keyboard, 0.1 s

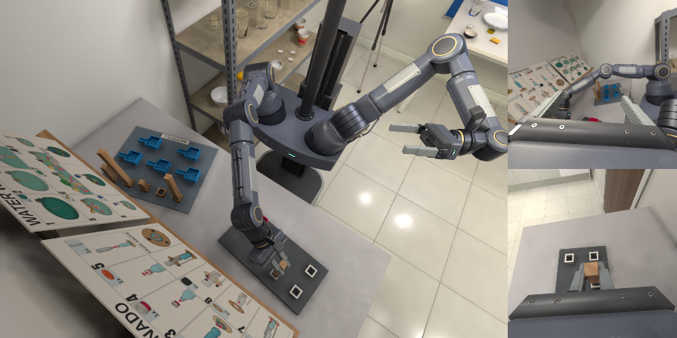R 123 852 162, 52 73 -44, -65 0 -76, 20. L 412 547 434, -99 7 13, 14 39 91, 110. Base. Camera 1021, 3 86 51, 100 -4 0

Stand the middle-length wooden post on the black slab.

R> a2 f3 x20
